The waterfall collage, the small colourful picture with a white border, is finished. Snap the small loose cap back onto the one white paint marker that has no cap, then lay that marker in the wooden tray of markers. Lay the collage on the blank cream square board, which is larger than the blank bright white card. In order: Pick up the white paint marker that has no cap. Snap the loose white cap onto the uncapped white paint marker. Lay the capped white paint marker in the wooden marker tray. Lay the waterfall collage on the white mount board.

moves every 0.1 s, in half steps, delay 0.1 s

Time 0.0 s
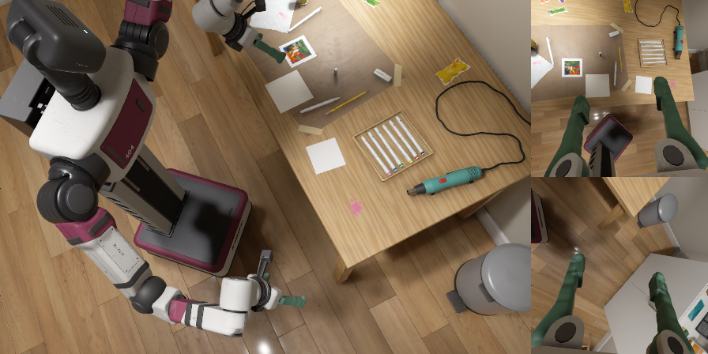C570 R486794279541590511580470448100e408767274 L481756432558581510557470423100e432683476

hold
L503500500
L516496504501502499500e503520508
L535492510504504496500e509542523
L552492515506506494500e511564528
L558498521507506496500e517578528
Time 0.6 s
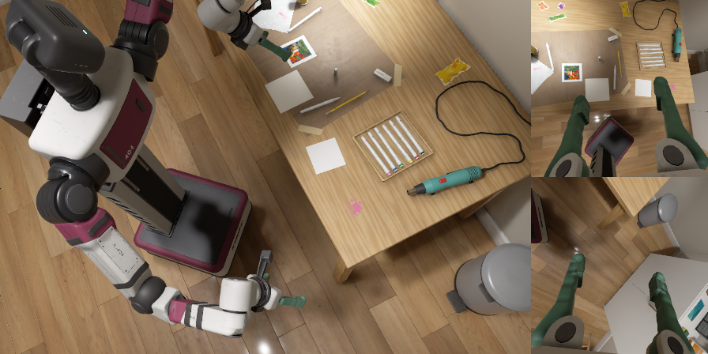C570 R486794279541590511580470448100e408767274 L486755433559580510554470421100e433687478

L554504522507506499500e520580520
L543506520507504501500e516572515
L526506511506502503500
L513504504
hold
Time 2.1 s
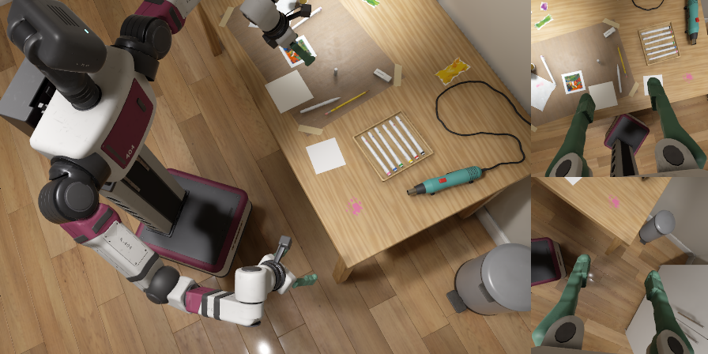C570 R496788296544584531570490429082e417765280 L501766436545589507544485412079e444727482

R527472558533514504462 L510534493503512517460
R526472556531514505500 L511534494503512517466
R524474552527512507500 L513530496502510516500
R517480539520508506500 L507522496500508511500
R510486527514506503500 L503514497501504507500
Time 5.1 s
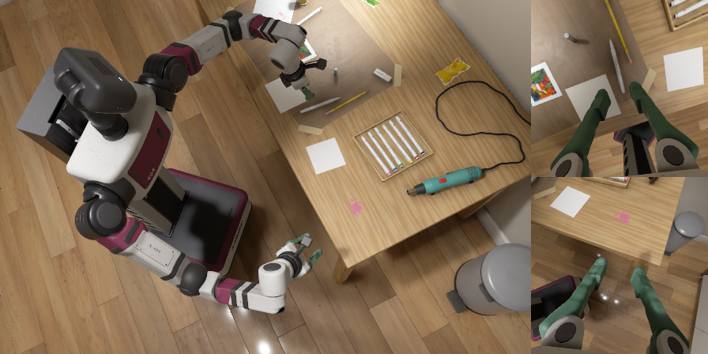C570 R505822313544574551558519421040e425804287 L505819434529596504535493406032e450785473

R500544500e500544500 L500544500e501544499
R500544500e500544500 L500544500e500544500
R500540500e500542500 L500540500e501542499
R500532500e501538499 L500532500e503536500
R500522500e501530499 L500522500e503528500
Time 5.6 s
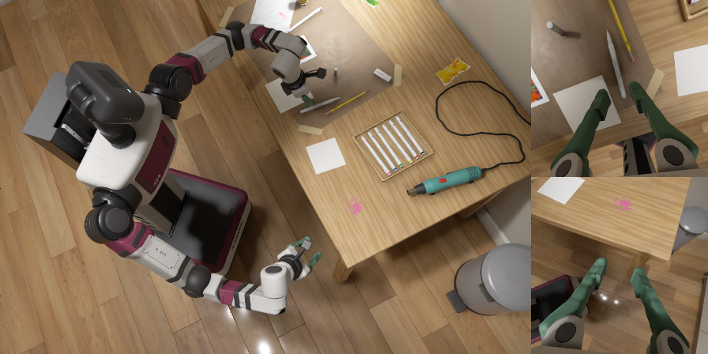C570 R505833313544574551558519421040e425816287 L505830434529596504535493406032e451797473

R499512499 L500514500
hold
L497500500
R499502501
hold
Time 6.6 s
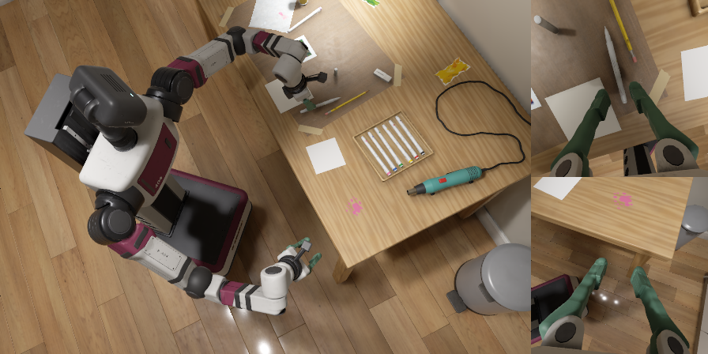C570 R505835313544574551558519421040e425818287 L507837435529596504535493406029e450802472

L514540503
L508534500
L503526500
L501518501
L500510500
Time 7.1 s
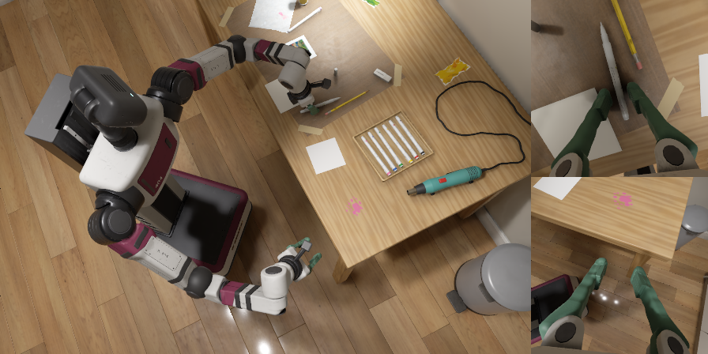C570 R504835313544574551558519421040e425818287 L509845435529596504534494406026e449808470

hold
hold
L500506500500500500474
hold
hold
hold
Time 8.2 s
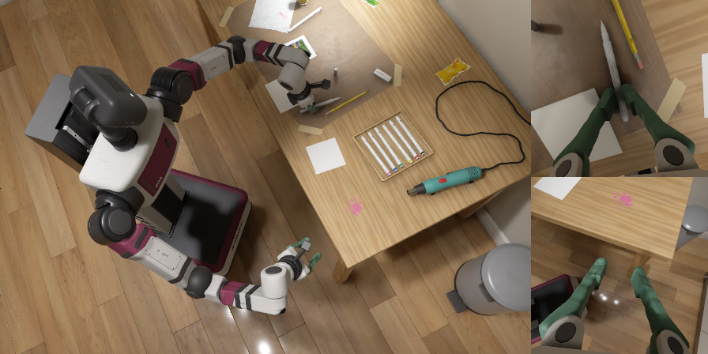C570 R505835313544574551558519421040e425818287 L509846435530595505534494406009e449808470

hold
R510486527514506506500 L501472496
R519472552527510513500 L500444489497504500500
R519464564531510514500 L500440475494510497500
R517464565531510514500 L497452460490514496500
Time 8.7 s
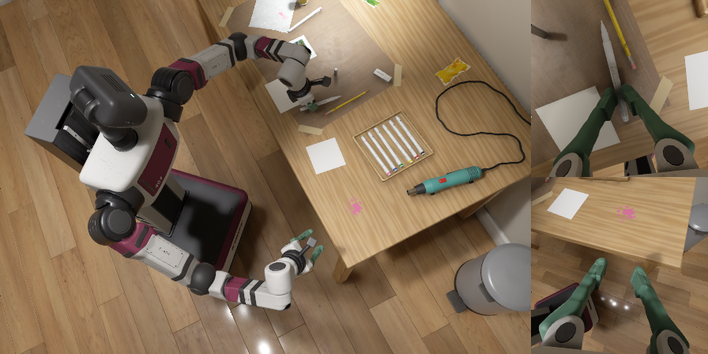C570 R507831320543569558553533422040e428816289 L509838433530595502532492406009e451805470

R516462564530510515500 L497460446489518494500
R516462564531510517500 L498466436486520494500
R513462564531508520500 L497470432486522494500
R512460562528508520500 L495470434486522494500
R509460562528508520500 L495470434486522494500
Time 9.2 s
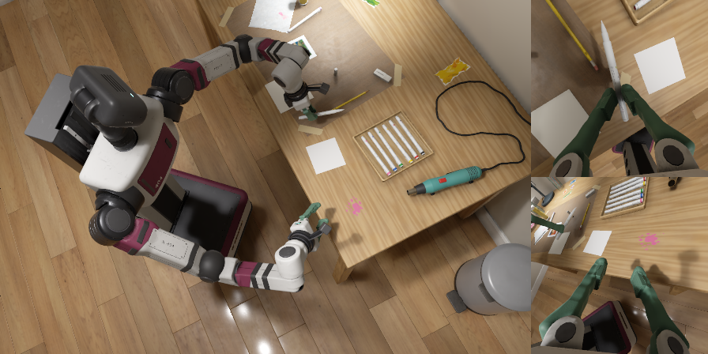C570 R512819340538556574536565433040e436811299 L508827415534593484512479403009e457804466

R506460562528506522500 L495470434484522493500
R505460561527504524500 L495470434484524493500
R503460562527504524500 L495468434484524493500
R500464562526504525500 L497468432484522493500
R500466559523504522495 L495470434486522494500
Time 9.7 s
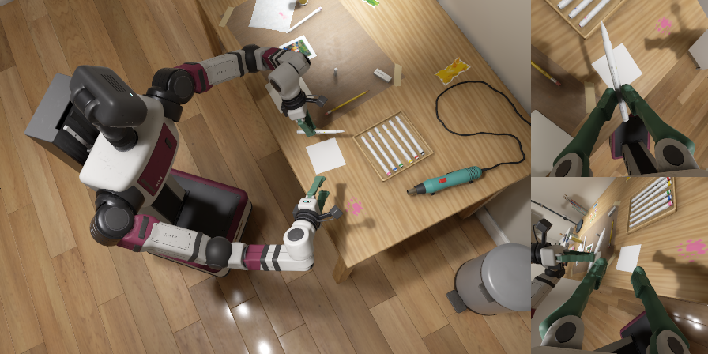C570 R513809355531544584518584450040e440807305 L507819399534587466491467406009e461806459

R502476558518502518500 L495472436486520494500
R506490557514500514500 L495472442487518493500
R510504555507500507500 L497478458490516493500
R513516552 L498486473494510497500
R513520552 L499494487496504499500
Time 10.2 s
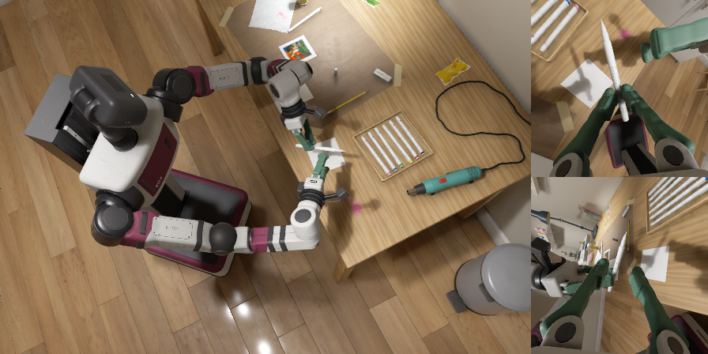C570 R515807373526536589506592461035e444802316 L506812383532581451473458413009e467808448

R513520547 L499498496
R510514535
R506510523
R503504511
hold
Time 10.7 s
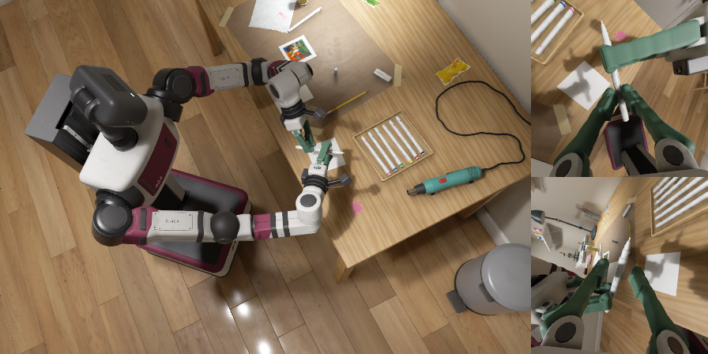C570 R518810382526537589506592461035e445799322 L505812383532580450473457414009e467808448

hold
hold
hold
R500500497499500501465
hold
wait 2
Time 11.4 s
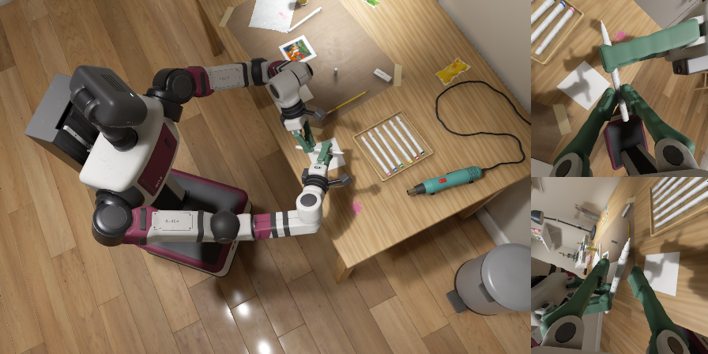C570 R518810381526537589505592460026e446798322 L505812383532580450473457414009e467808448

hold
hold
hold
hold
hold
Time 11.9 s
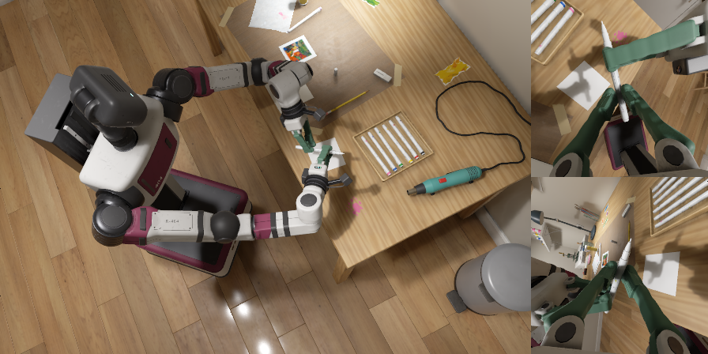C570 R518810381526537589505592460009e446798322 L505812383532580450473457414009e467808448

hold
L500500500501500501517
hold
hold
hold
hold
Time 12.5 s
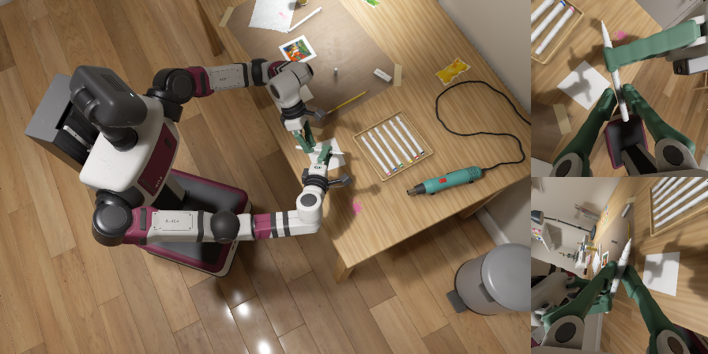C570 R518810381526537589505592460009e446798322 L506812383531581450473457414019e467808448

hold
L497492514500498500506
L495476542503496500500
L499478569507490501500
L512500585510484504500
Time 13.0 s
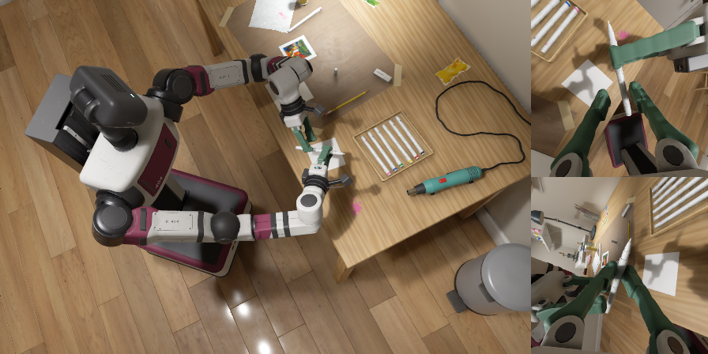C570 R518811381526537589505592460009e445798322 L505809389533582452475459412032e465802456

R499500501497496494500 L520520590514480506500
R499502499490488485500 L526528593517478506500
R496502496486482477500 L529530593516478504500
R494500497484482476500 L527528595516478504500
R493500499484482476500 L526528593516476504500
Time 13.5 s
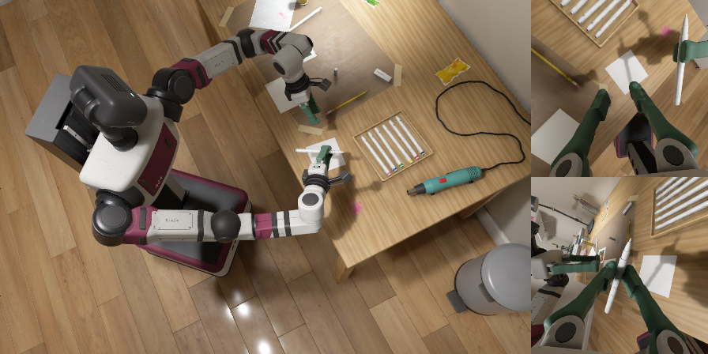C570 R517811381522541588521587455009e447795322 L512815414536588470495470405032e456794470

R494502497483480477500 L526528593516476504500
R496502496483480477500 L527528595517478506500
R496502496484482476500 L527530595517478506500
R494502497484482476500 L525530595516478504500
R494502497484480476500 L525528595517478503500
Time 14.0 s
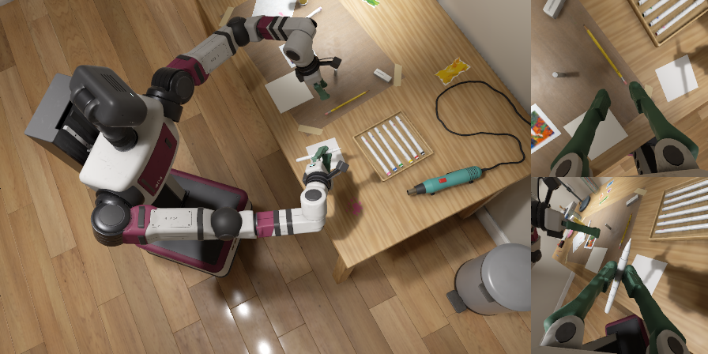C570 R516812380517550585547571448009e448790322 L519823441535593491517484403032e452791475

R494500497484480476500 L525526592517478503500
R494502494483482477500 L526526588516478504500
R494502494483482477500 L522522572514482503500
R496502496484480476500 L514516551510488501500
R494502497484480476500 L509508528507492501500
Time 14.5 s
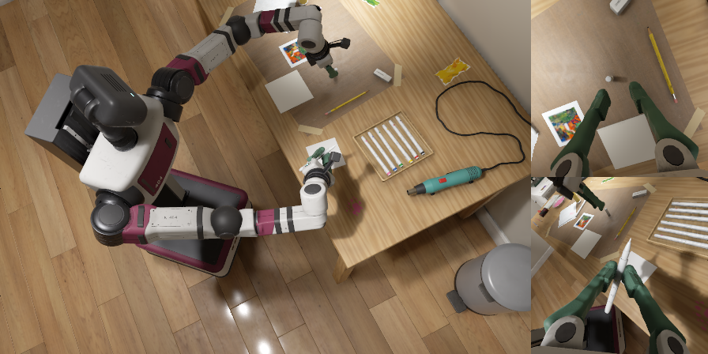C570 R515812379515560579571549449009e449787322 L525830464532594510535498406032e452791475

R494500497483482477500
R496500496484482476500
R496500496484480476500
R496502496483482477500
R496502496484482479500
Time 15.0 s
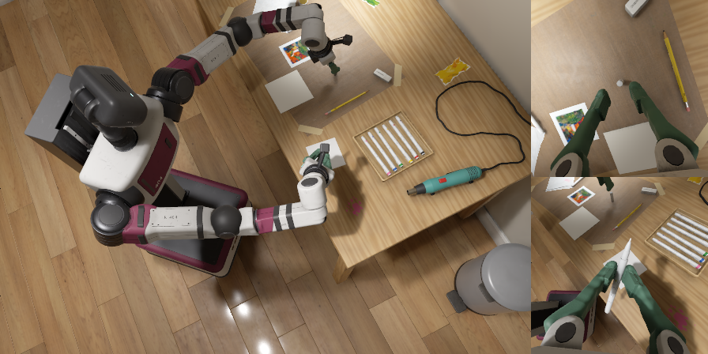C570 R513812378516568571588523458009e449788323 L526830466531594513537500407032e453791474

R496502499489484483500
R497502497493490487500
R499500499494494492500
hold
hold
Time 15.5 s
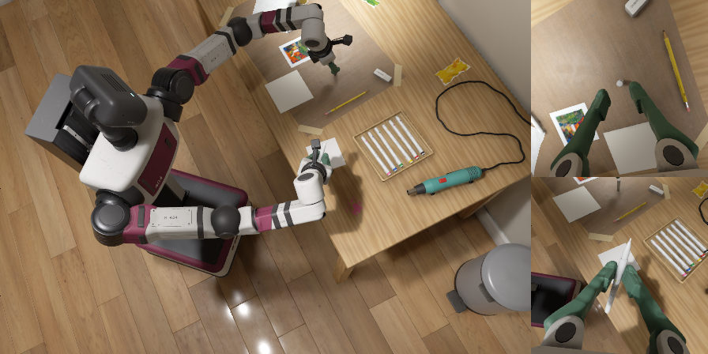C570 R513813378518572567594509466009e448789323 L526830466531594513537500407032e453791474

hold
L506518503500500500496
L510536504
L513542504
L513540504
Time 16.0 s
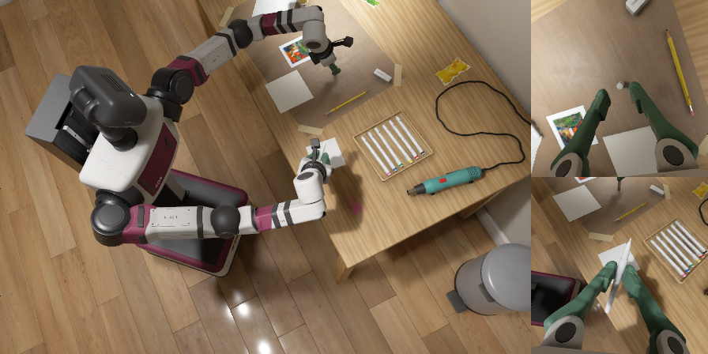C570 R513813378518572567594508466009e448789323 L528836466531594512537500407028e454795472

L509530503
L506522503
L503512500
hold
L500498500
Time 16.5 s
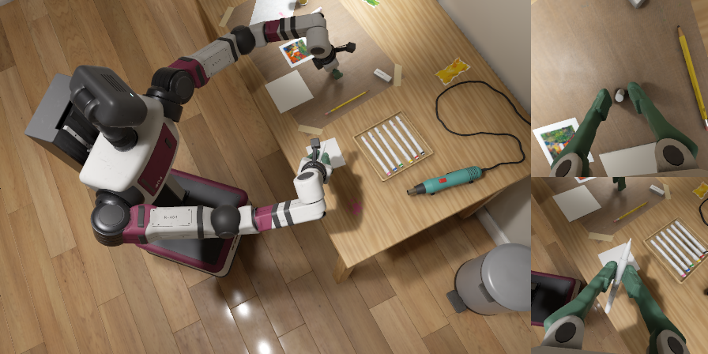C570 R513813378517572567594508466009e448789323 L530842467531594512537500407028e454798471

L500498500500500500472
hold
hold
hold
hold
hold
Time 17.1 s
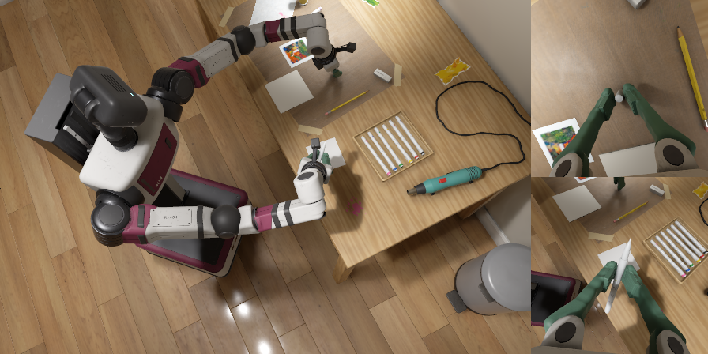C570 R513813378517572567594508466009e448789323 L530842467531594512537500407012e454798471

hold
hold
hold
hold
L497464486496504499500
L494428469492506500500
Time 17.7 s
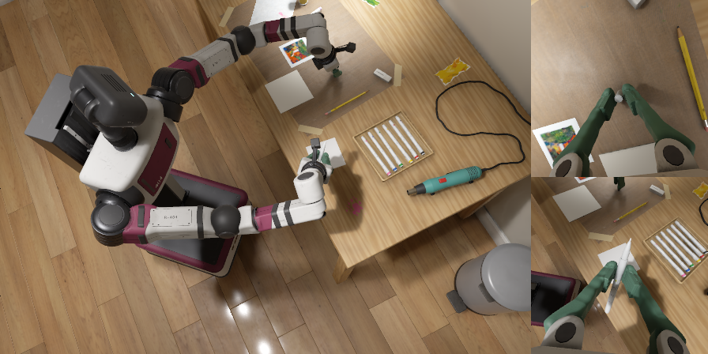C570 R513813378517572567594508466009e448789323 L530839466532594511536499407011e454796471

L490426445483512503500
L488440424475518503500
L485448412470520504500
L484450408469520506500
L484452405469522506500
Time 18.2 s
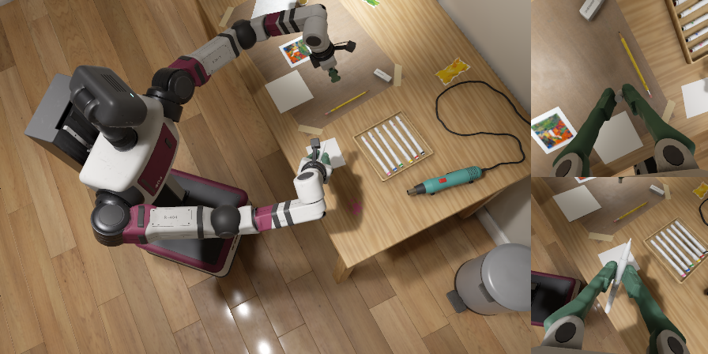C570 R513813378517572567594508466009e448789323 L527823448529595489524481405011e456791471

L484452403469522503500
L484450403469522503500
L484450405467522504500
L482450407467522504500
L482450407470522504500
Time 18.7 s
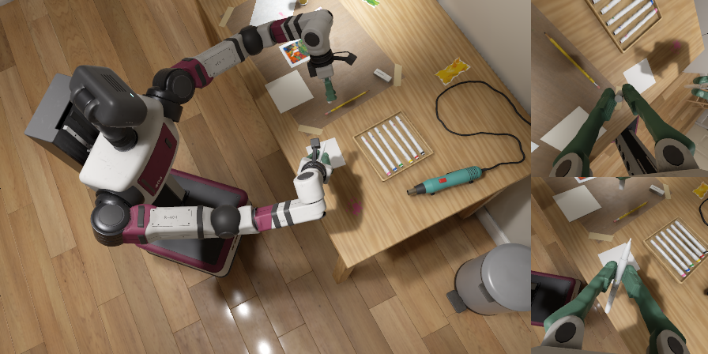C570 R513813378517572567594508466009e448789323 L521808420519587454504453412011e464791464

L484450405470522504500
L484452408469522503500
L484458417472518503500
L484466428477514503500
L488480449484510502500
